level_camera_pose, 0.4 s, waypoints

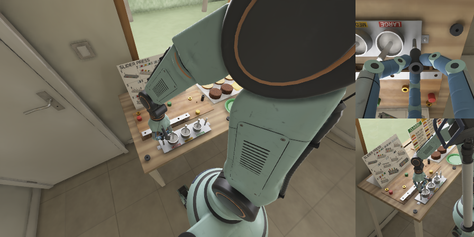R -81 532 278, 0 100 -3, -100 0 4, 15, tips 0 -14 146, 15 8 146, -14 8 146. Base. Head -30 55. Camera 670, 0 82 58, 100 0 0
R480633320500600497400500504015t500500500i500500500m500500500 B500500500 E500500

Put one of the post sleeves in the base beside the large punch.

R480641320500600497400500504000t500510495i486491492m514494492
